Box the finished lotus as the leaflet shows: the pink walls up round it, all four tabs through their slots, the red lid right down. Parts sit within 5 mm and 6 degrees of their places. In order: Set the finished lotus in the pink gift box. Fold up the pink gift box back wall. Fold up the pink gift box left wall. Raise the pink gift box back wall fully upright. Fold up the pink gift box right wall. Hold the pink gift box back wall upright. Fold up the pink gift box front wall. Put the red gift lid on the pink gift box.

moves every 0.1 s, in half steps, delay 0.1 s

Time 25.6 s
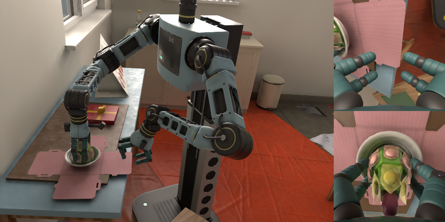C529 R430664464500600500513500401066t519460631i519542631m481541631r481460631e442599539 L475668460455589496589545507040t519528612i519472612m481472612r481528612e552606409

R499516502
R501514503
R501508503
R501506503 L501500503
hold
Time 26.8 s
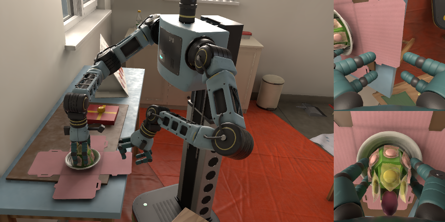C529 R430667464501600500513500401077t518453634i519546634m481545634r481455634e443600538 L475668460455589496589545507040t519528612i519472612m481472612r481528612e552606409

Rt500484498
Rt500492498r500488498
hold
Ri500502499m500502499r500498499
R501488503t500511499i500489499m500489499r500511499
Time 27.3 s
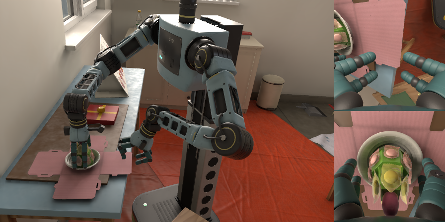C529 R430668464502600501513500401112t518435631i519565632m481565632r481434632e443600538 L475668460455589496589545507040t519528612i519472612m481472612r481528612e552606409

R499472502t500511500
R499444502t500511499i500490499m500489499r500511499
R501418503t500511499i500490499m500490499r500511499
R502400507t500511498i500489499m500488499r500512499 L499514502501500504500
R503394516t500513491i500488495m500488494r500513493 L497544501499498508500
